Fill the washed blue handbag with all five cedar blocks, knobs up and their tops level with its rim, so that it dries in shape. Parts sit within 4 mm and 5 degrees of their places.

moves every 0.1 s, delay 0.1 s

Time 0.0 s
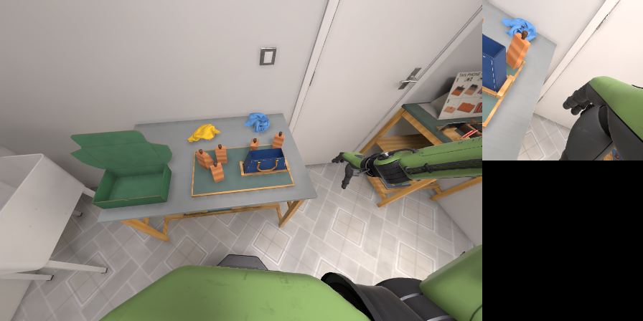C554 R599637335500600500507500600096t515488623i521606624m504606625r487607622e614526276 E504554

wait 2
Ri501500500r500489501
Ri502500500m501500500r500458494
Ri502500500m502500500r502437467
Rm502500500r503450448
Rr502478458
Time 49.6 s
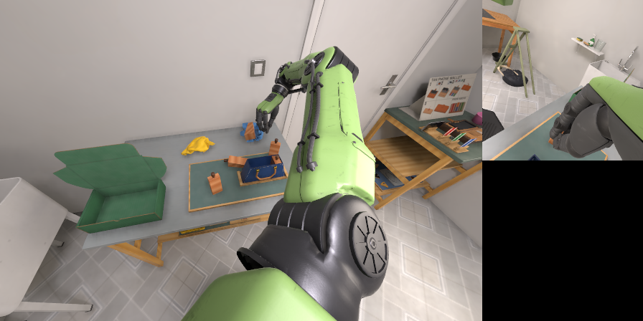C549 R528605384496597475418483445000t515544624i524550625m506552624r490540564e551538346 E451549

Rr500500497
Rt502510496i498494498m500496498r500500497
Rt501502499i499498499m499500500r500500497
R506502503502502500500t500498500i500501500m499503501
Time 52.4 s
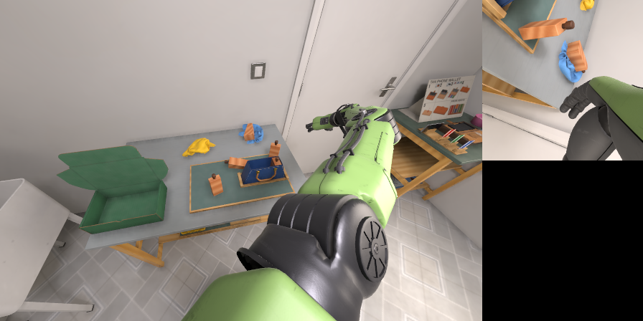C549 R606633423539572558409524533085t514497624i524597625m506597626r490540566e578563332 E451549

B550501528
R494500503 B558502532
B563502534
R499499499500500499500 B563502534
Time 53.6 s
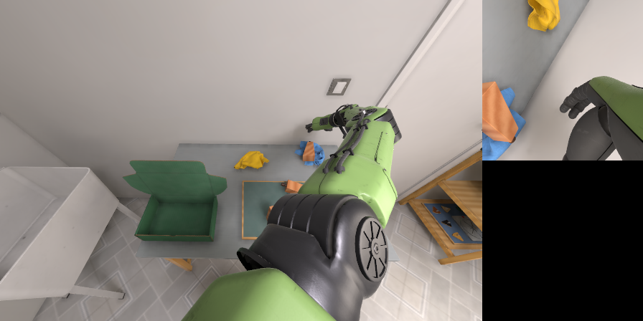C549 R606634422541571557409525533085t514497624i524597625m506597626r490540566e582563329 E451549

hold
hold
hold
hold
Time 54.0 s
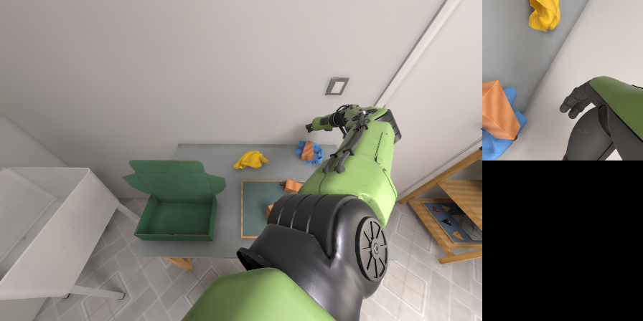C549 R606634422540571557409525533085t514497624i524597625m506597626r490540566e582563329 E451549

hold
hold
hold
R495500501
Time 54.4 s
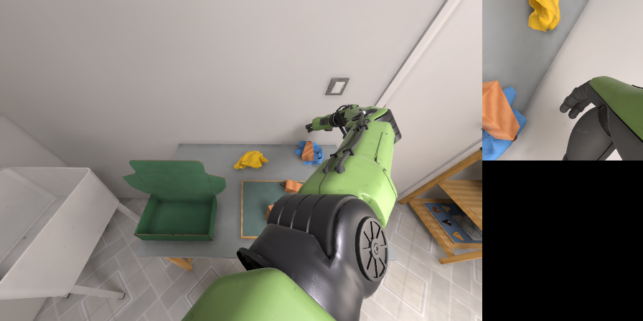C549 R606634423540571557409525533085t514497624i524597625m506597626r490540566e582563330 E451549

R492500502
hold
hold
hold
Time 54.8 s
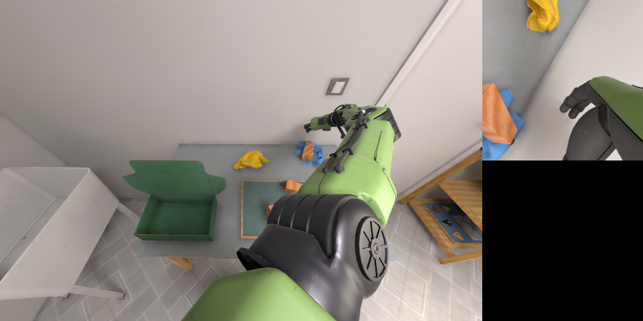C549 R604634423540571557409525533085t514497624i524597625m506597626r490540566e581562330 E451549

R499501500
R499505500e499505501
R500511500499500500500e499511501
R500518499e499518501
R500523500e500522500
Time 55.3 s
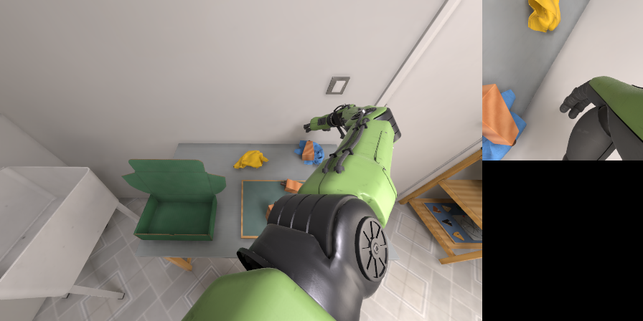C549 R604634423540572557409525532085t514497624i524597625m506597626r490540566e581563331 E451549

R500528500e501524498
R500528500e501525498
R500526501e501524499
R500523502e500523500
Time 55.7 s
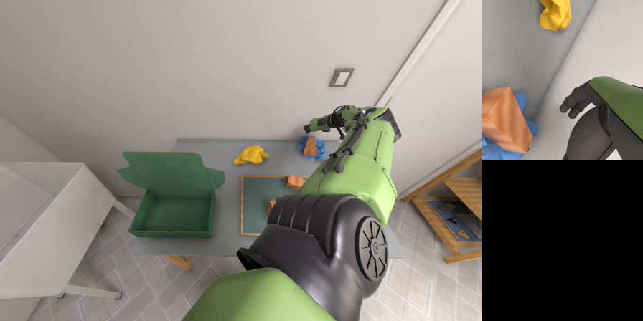C549 R604636423541571557409525533085t514497624i524597625m506597626r490540566e582564330 E451549

R500524501e500523500
R501523501e500523500
R501524501e500524499
R501523501e500523500
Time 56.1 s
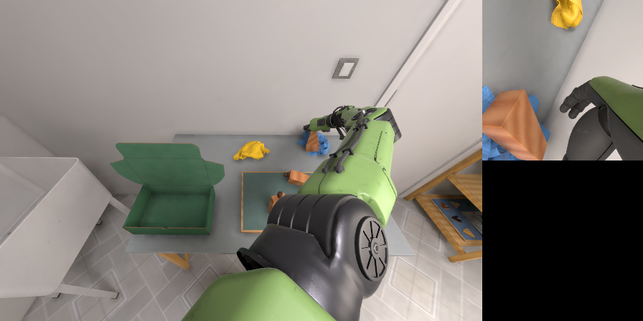C549 R604636423541571557409526533085t514497624i524597625m506597626r490540566e582564330 E451549

R500523501e500523500
R500523502e500523500
R500523501e500523500
R500523501e500523500
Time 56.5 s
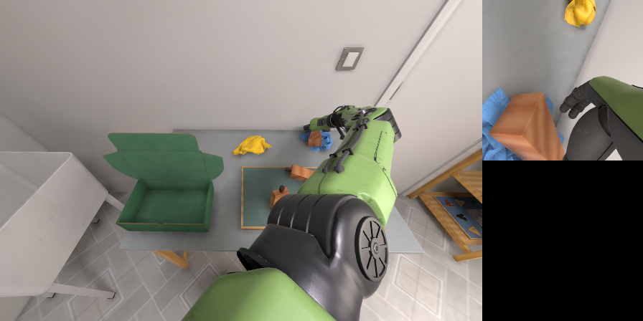C549 R604636423541571557409526533085t514497624i524597625m506597626r490540566e582564330 E451549

R501521501e500522500
R500517501e499520501
R500510501e499512501
hold
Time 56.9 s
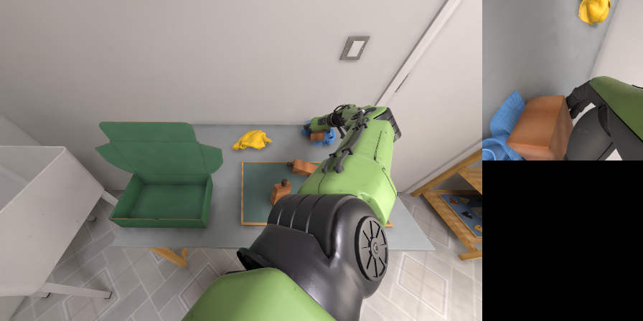C549 R604634423540572557409525532085t514497624i524597625m506597626r490540566e581562330 E451549

hold
R501500498t501502500i500498500m500499500
R503501498t501506500i500494500m500496500
Rt500506500
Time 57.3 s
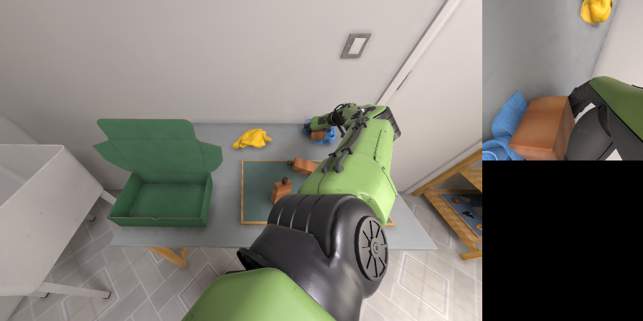C549 R605634423540572557409525532081t515499624i524594625m506595626r490540566e581562330 E451549

R501501499t500506500i500494500m500495500
Rt500506500i500494500m500495500
Rt500505500i500494500m500495500
Rt500505500i500494500m500495500
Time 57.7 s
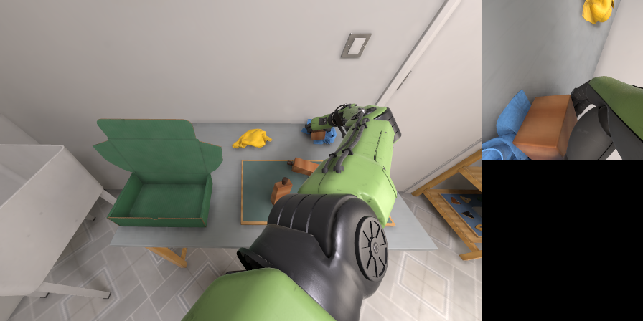C549 R605634423540572557409525532066t515507624i524586625m506589626r490540566e581562330 E451549

Rt500505500i500494500m500495500
Rt500505500i500495500m500495500
Rt500505500i500495500m500495500
Rt500504500i500495500m500495500
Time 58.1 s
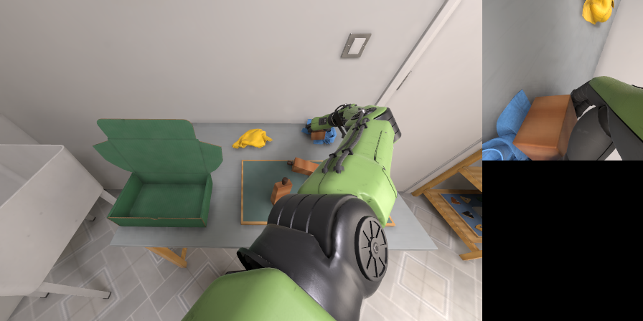C549 R605634423540572557409525532056t515511624i524581625m506584626r490540566e581562330 E451549

Rt500499500i499500500m500495500
Ri500501500m500495500
Rm500494500
Rm500494500
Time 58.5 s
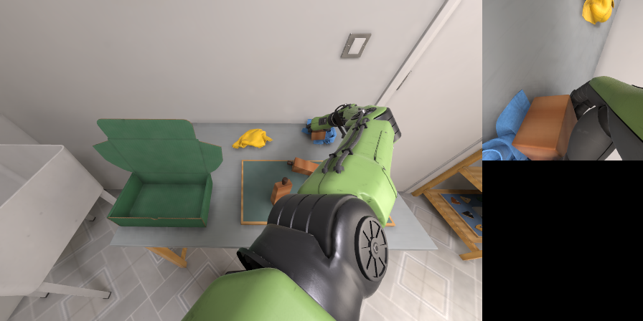C549 R605634423540572557409525532054t515510624i524581625m506578626r490540566e581562330 E451549

Rt500505500i500498500m500498499
Rt501517499i499493500m500495498r500501498
Rt501526496i499488499m500491497r500500497
Rt502527495i499488498m500487496r500500497
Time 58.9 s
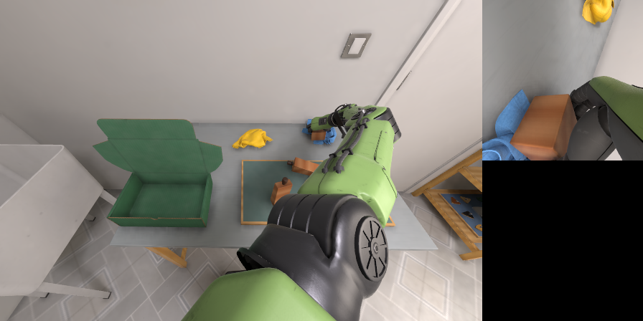C549 R605634423540572557409525532050t515513624i524579626m506576625r490540565e581562330 E451549

Rt502527495i499486498m500485496r500500497
Rr500500497
Rr500500497
Rr500500497
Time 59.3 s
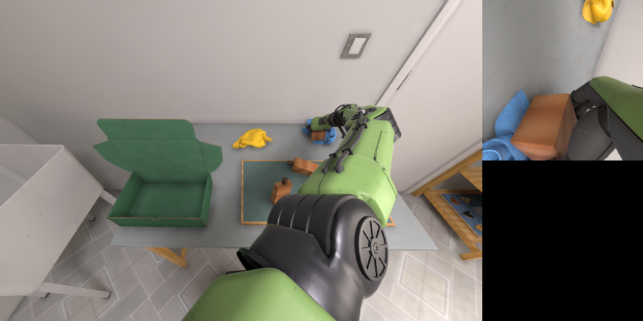C549 R605634423540572557409525532049t515513624i524578625m506576625r490540561e581562330 E451549

R500497500e500496500
R500491500r500501497e500491500
R500484500e500484500
R499478500e500480500
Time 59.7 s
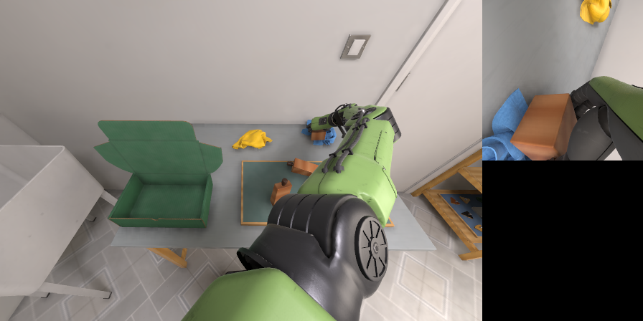C549 R605634423540572557409525532049t515513624i524578625m506576625r490541557e581562330 E451549

R499473499r500501499e499477501
R499472499e499476501
R499474499501500499500e500477500
R499475499e500477500
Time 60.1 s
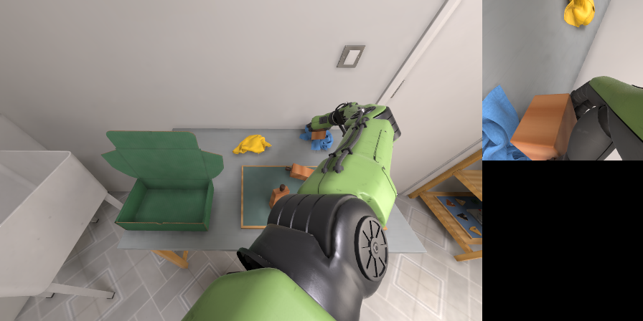C549 R605633423540572557409525532049t515513624i524578625m507576625r490542556e581563330 E451549

R499476498e500477500
R499475498e500477500
R499476498e500477500
R499475498e500477500
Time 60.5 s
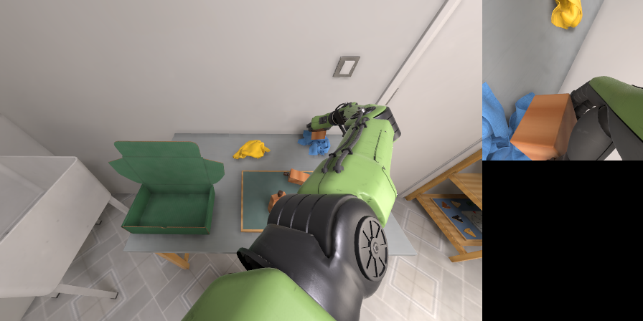C549 R605633423540572557409525532049t515513625i524578625m507576625r490542556e581562330 E451549

R499476498e500477500
R499475498e500477500
R499475498e500477500
R499475499e500477500
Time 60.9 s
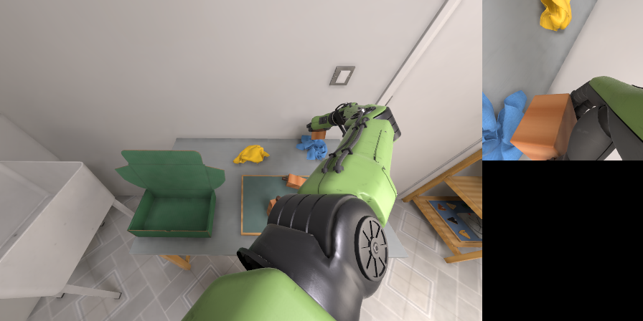C549 R605633423540572557409525532049t515513625i524578625m507576625r490542556e581562330 E451549

R499475499e500477500
R499478498e500478500
R499483498e501480499
R499489498e501488499
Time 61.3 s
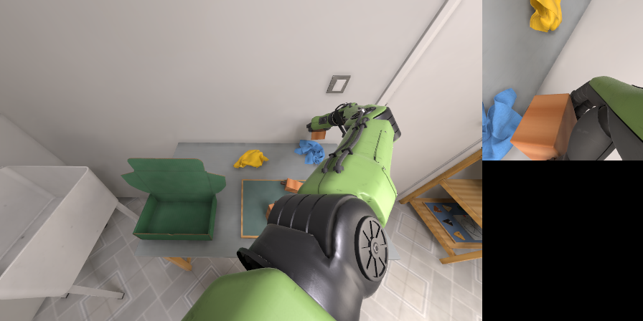C549 R605635423540571557409526532049t515513624i524578625m507576625r490542556e581563330 E451549

Re500496500
hold
hold
Rt501527494r500501499
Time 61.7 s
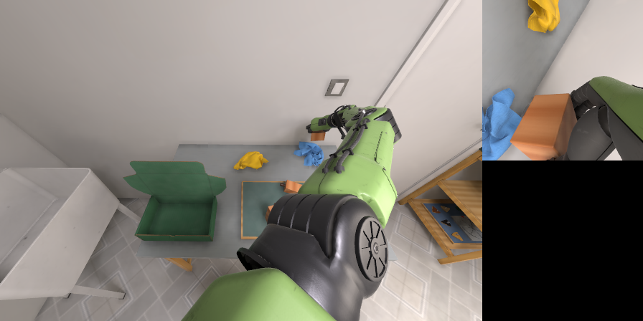C549 R605635423540571557409526532049t515513624i524578625m507576625r490542556e581563330 E451549

R500498500
R499502500500503500500
R494512501500510501500
R488522500500516502500
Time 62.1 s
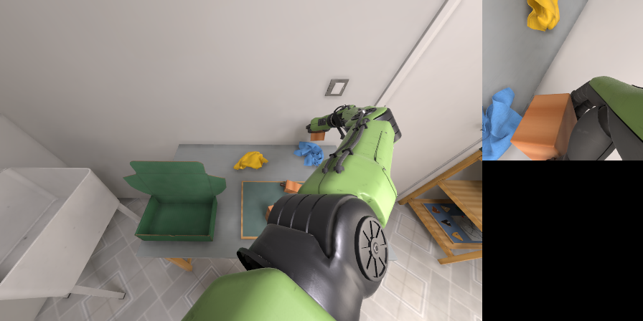C549 R603638423545572553412525541049t515514624i524578625m507576625r490543555e581562330 E451549

R484525499501519502500
R482523497502520502500
R477520496505520501500
R477515495506517500500
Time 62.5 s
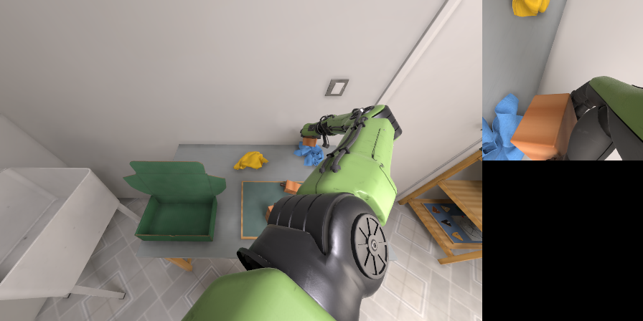C549 R597647421555571543425521562049t515514624i524578625m507576625r490543555e581561331 E451549

R484508496504510500500
hold
hold
hold
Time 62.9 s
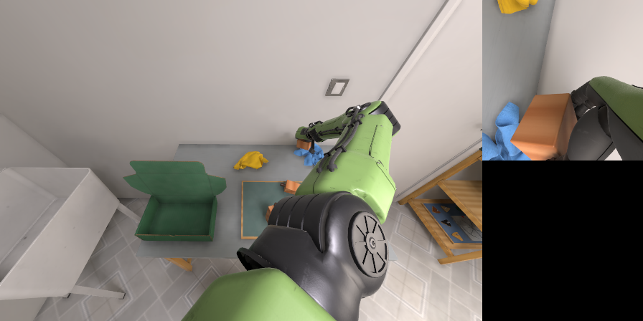C549 R593649420559570540431519570049t515514624i524578625m507576625r490543555e580560332 E451549

hold
hold
hold
hold
